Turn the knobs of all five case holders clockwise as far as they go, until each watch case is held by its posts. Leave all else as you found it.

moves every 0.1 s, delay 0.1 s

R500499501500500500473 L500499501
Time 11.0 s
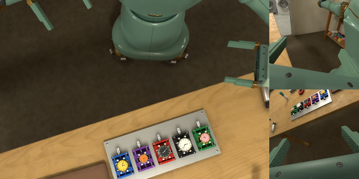C576 R452644333546558433411533467110e384670370 L561670315403515520522513597110e637708355

R507502497500500501500 L502499502
R517505491501500502460 L505499504
R529508485502500503472 L509500506
R537511480502500505471 L513500509
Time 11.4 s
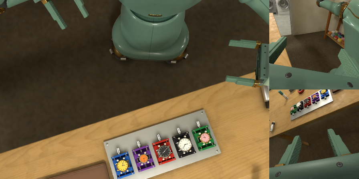C576 R459647329545560434411531468055e387668363 L563670316403515520522513597110e638708357

R542513477502500506500 L517500512
R543513477502500505472 L519499514
R543513477502500505500 L518499514
R543514477502500505500 L517499513
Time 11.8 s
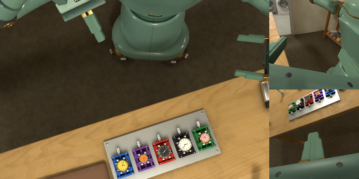C576 R477653319539567437408524469000e399661347 L571670321403515519521513597110e642707364

R543514476502500505500e538491468 L514500510
R543514476502500505500 L510500507
R542515476502500505500 L505499505
R542515477501500505500 L502499503
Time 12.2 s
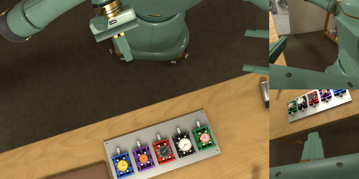C576 R495660308533572439406518470000e415657334 L575670324403515520522513597110e644707368

R542515476501500505500
R542516475502501505500
R541517475502500504500e538493488
R541517475502500504500e538495490
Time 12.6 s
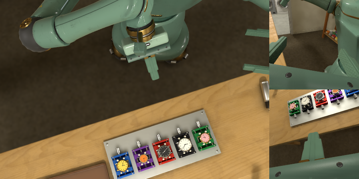C576 R511666298527576441405511471000e428655328 L575670324403515520522513597110e644707368

R540518475502500505500e539494492
R539521474502500505500e541497493
R537522473502500505500e541503494
R535524473502500504500e541508495
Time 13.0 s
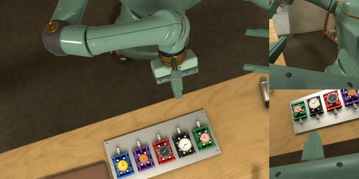C576 R529676285519581445404504472000e449652323 L575670324403515520522513597110e644707368

R528524477502500504500e533507498
R518522482501500503500e520503500
R509514489e510501500
hold
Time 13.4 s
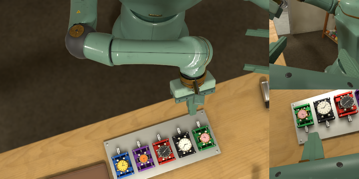C576 R537685277515583447404500472000e459654323 L575670324403515520522513597110e644707368

hold
hold
hold
hold
R508507497
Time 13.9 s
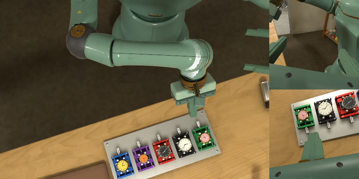C576 R537685276516583446404500472000e459654322 L575670324403515520522513597110e644707368

R516515493
R521521490
R521522490500500500500
R516521493e516506502
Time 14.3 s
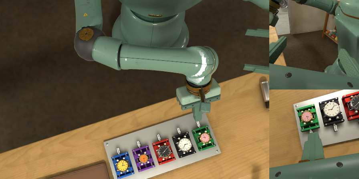C576 R543691273516583447404500472000e465658322 L575670324403515520522513597110e644707368

R510518496
R504513498
R501510499
R499507500
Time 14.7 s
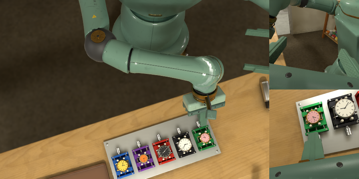C576 R548700271516583447404500472000e470661322 L575670324403515520522513597110e644707368

R498504501
R498503500
hold
hold
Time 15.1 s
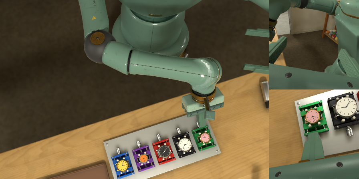C576 R548701271516583446404500472000e470662322 L575670324403515520522513597110e644707368

R494502500
R489502499
R485505497
R485506497
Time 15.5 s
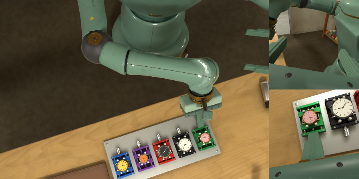C576 R545701270516582446404500471000e468662322 L576670324403515520522513597110e644707368

R490501498
R496494501
R506489503
R515493506 L500499501
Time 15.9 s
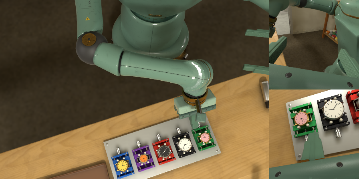C576 R542700270516583446404500472000e464662321 L575670324403515520522513597110e644707368

R519500506
R517505506
R507506503
R497504500
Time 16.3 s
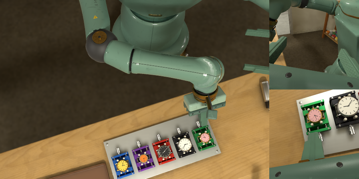C576 R549701272516583447404500472000e471661322 L576670324403515520522513597110e644707368

R489501497
R485501496
R484504496
R484506496
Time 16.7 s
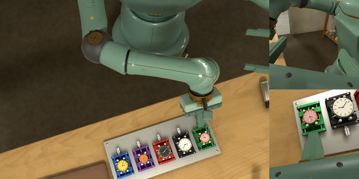C576 R544701270516583446404500472000e466662322 L576670324403515520522513597110e644707368

R489501497
R496494500
R507490503
R514493506
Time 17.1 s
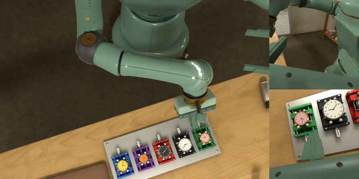C576 R543700270516583447404500472000e465661322 L575670324403515520522513597110e644707368

R512498505
R506502502
R500505500
R496506499
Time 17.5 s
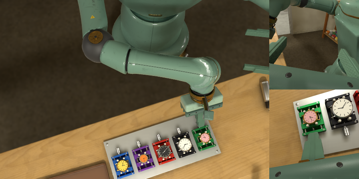C576 R546700271516583447404500472000e468661322 L575670324403515520522513597110e644707368

R492504499
R490504498
R492504497
hold
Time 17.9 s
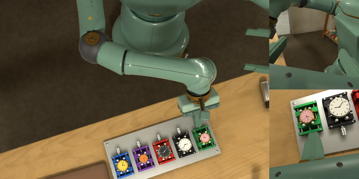C576 R544701270517583446404501471000e466661322 L576670324403515520522513597110e644707368

hold
hold
R494499497
R489497495
R484496493501500501500
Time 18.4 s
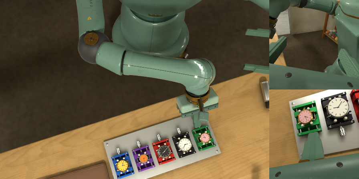C576 R543701270516583447404501471000e465662321 L576670324403515520522513597110e644707368

R482495494
R482498496
R483503496
R487505496
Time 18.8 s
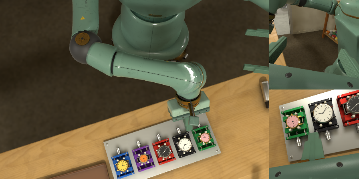C576 R535700267516584447404500471000e457661321 L575670324403515520522513597110e644707368

R490504497
R489502497
R486502496
R484504496
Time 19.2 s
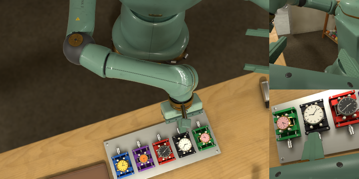C576 R531701266516583447404500471000e453662321 L576670324403515520522513597110e644707368

R485506496
R490501497
R497494499
R507490503
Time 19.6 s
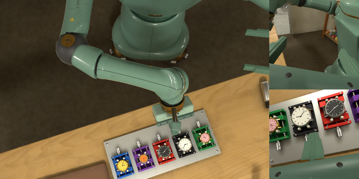C576 R525702264516584447404500471000e450663321 L575670324403515520522513597110e644707368

R515494506
R518500507
R516504506
R508505503
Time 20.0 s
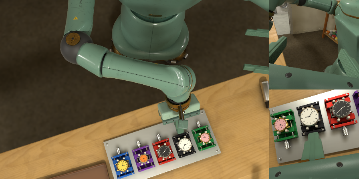C576 R530700266516584448404500471000e454661321 L575670324403515520522513597110e644707368

R498504500
R489502497
R485502496
R484504496
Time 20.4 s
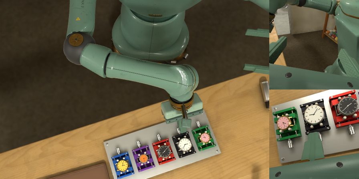C576 R531701266516583447404500471000e455662321 L576670324403515520522513597110e644707368

R485506496
R489501497
R496495499
R507490503
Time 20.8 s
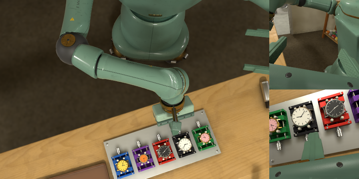C576 R525701264516584447404500471000e450662321 L575670324403515520522513597110e644707368

R514493506
R512498505
R506502502
R500505501
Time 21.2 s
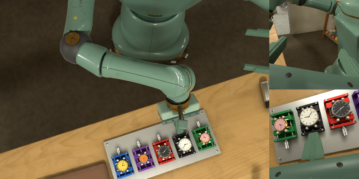C576 R530699266516584447404500471000e454661321 L575670324403515520522513597110e644707368

R496506500
R492504498
R490504497
hold
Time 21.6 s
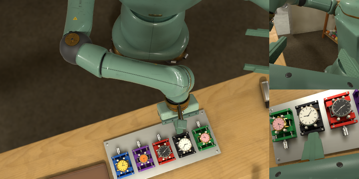C576 R529701265516583447404500471000e452662321 L576670324403515520522513597110e644707368

hold
hold
R494500498
R490497497
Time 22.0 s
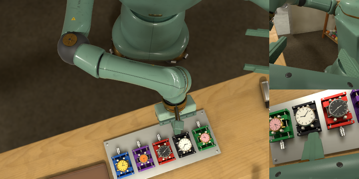C576 R527701265516583447404501471000e451662321 L576670324403515520522513597110e644707368

R484496495
R482495495
R482498495
R483503495
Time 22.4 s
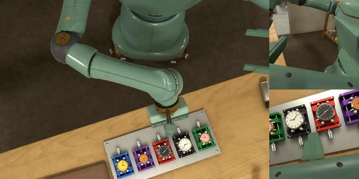C576 R519700263516584447404500471000e445662322 L575670324403515520522513597110e644707368

R487505496
R490504497
R489501497
R485501496e490505501
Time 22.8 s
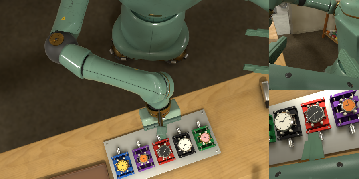C576 R515701261516583447404500471000e441663322 L576670324403515520522513597110e644707368

R484504495
R485506495
R490501497
R496494500
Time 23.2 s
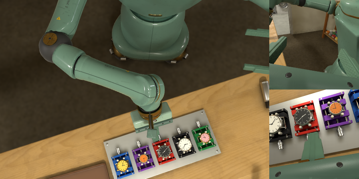C576 R509702259516584447404500471000e437665323 L575670324403515520522513597110e644707368

R507490503
R515493506
R518500506
R517505506
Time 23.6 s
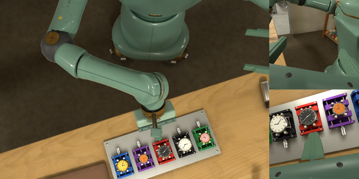C576 R514700261516584447404500471000e441663322 L575670324403515520522513597110e644707368

R508506503
R497504500
R489502497
R485502496
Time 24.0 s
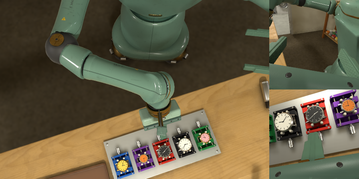C576 R515701261516583447404500471000e441664322 L576670324403515520522513597110e644707368

R484504496
R484506496
R489501497
R496495500
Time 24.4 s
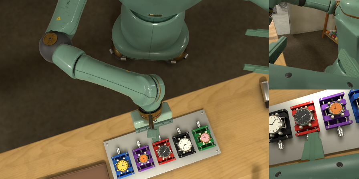C576 R509702259516583447404500471000e438664323 L575670324403515520522513597110e644707368

R507490503
R514493506
R512498504
R506502502
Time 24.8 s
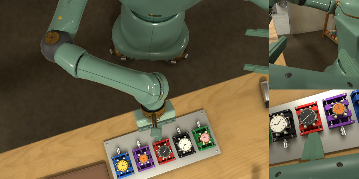C576 R513699261516584447404500471000e440663323 L576670324403515520522513597110e644707368

R500505501
R496506500
R492504498
R490504497
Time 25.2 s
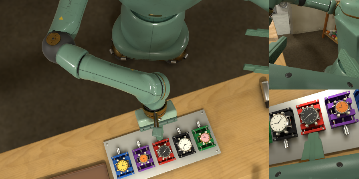C576 R513701261516583447404500471000e439664323 L576670324403515520522513597110e644707368

R491504497
hold
hold
hold
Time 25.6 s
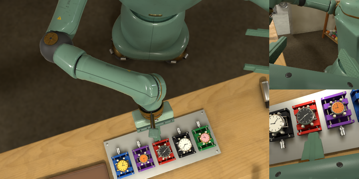C576 R511701260516583447404501471000e438664323 L576670324403515520522513597110e644707368

R494500497
R490497496
R484496494
R482494494
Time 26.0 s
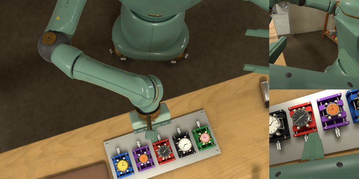C576 R507700258516584448404500472000e436664323 L575670324403515520522513597110e644707368

R482498495
R483503495
R487505496
R490504498
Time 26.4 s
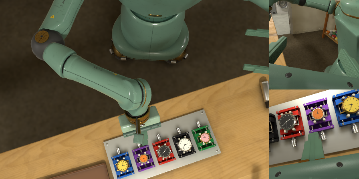C576 R500701256516584447404500472000e431665325 L575670324403515520522513597110e644707368

R490502498
R486502496
R484504496
R484506496
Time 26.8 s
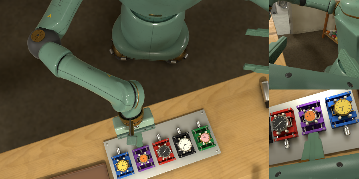C576 R495701255516583447404500471000e428665326 L576670324403515520522513597110e644707368

R490501498
R497494500
R507489503
R515493506
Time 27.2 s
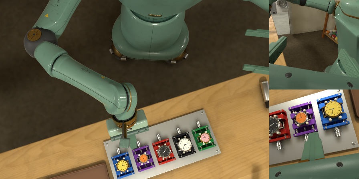C576 R493700254516584447404500472000e427665326 L575670324403515520522513597110e644707368

R518501506
R517505506
R508506503
R497504500
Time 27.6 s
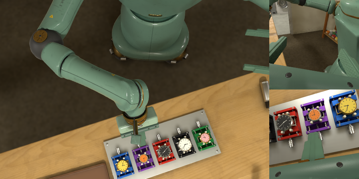C576 R500701256515584447404500472000e431665325 L576670324403515520522513597110e644707368

R489502497
R485502496
R484504496
R485506496
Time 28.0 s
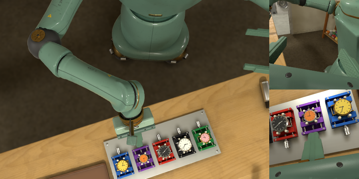C576 R496701255516583447404500471000e428665326 L576670324403515520522513597110e644707368

R489501497
R492496498
R504493502
R514492506
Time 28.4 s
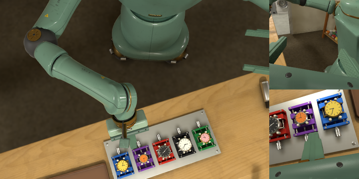C576 R494700254516584448404500472000e427665326 L575670324403515520522513597110e644707368

R513498505
R506502502
R500505500
R496505499
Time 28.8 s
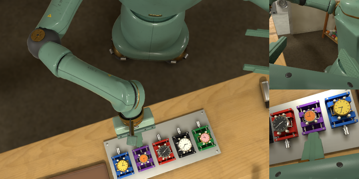C576 R497700255515584447404500472000e429664325 L575670324403515520522513597110e644707368

R492504498
R491504498
R492504498
hold
